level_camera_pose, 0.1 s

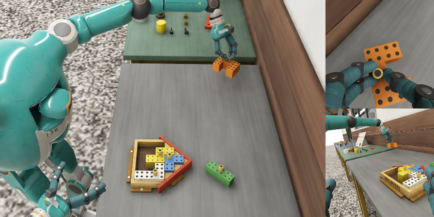R -242 872 578, 51 7 86, 86 6 -51, 126, tips 0 -75 146, 12 74 147, -12 74 147. L 283 906 1214, 35 83 -43, -83 6 -56, 6, tips 0 11 145, 12 -12 146, -12 -12 146. Base. Camera 1033, 0 71 70, 100 0 0
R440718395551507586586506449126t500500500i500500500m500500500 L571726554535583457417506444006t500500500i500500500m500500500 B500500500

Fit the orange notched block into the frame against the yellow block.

L571725554535583457417506444000t500489495i500508497m500508497
